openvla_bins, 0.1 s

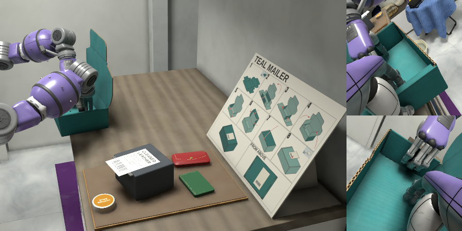R -307 5 1390, 0 89 45, -23 -44 87, 80, tips 15 -1 124, 21 94 125, 4 95 125, -13 95 122. L -385 -68 1498, -2 88 47, -36 -44 82, 15, tips 16 -33 122, 22 -63 124, 4 -62 123, -12 -64 120. Base. Camera 633, 0 -90 -44

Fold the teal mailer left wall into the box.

128 128 128 128 128 128 207 128 128 128 128 128 128 128 128 128 128 128 128 128 120 125 124 128 127 29 128 128 128 128 128 128 128 128 128 128 128 128 128 128 128
